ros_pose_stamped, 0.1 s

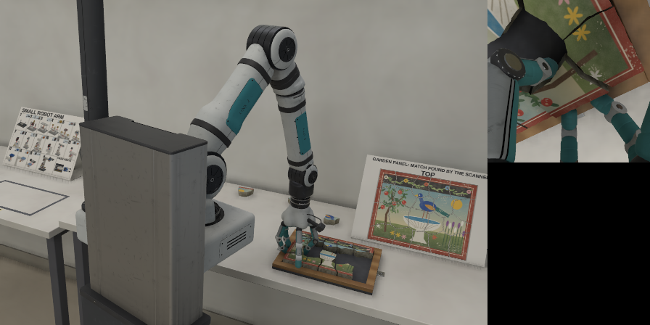R 462 -70 35, 1 -1 -100, -27 96 -1, 46, tips 0 -30 147, 108 -35 132, 18 26 146, -18 25 146, -108 -35 132. Base. Camera -648 -639 746, 77 55 -33, 59 -80 5
pose: {position: {x: 0.4625, y: -0.0698, z: 0.0349}, orientation: {x: -0.136, y: 0.991, z: -0.004, w: 0.003}}
gripper: {position: 0.0459}
thumb: {thumb_x: 0.0000, thumb_y: -0.0304, thumb_z: 0.1467}
index: {index_x: 0.1076, index_y: -0.0352, index_z: 0.1324}
middle: {middle_x: 0.0181, middle_y: 0.0259, middle_z: 0.1465}
ring: {ring_x: -0.0177, ring_y: 0.0253, ring_z: 0.1464}
little: {little_x: -0.1076, little_y: -0.0352, little_z: 0.1324}
base: {forward: 0.0000, left: 0.0000, turn_left: 0.000}

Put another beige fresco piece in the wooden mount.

pose: {position: {x: 0.4625, y: -0.0699, z: 0.0341}, orientation: {x: -0.136, y: 0.991, z: -0.004, w: 0.003}}
gripper: {position: 0.0311}
thumb: {thumb_x: 0.0000, thumb_y: -0.0274, thumb_z: 0.1457}
index: {index_x: 0.1086, index_y: -0.0352, index_z: 0.1314}
middle: {middle_x: 0.0171, middle_y: 0.0239, middle_z: 0.1455}
ring: {ring_x: -0.0167, ring_y: 0.0233, ring_z: 0.1454}
little: {little_x: -0.1086, little_y: -0.0352, little_z: 0.1314}
base: {forward: 0.0000, left: 0.0000, turn_left: 0.001}
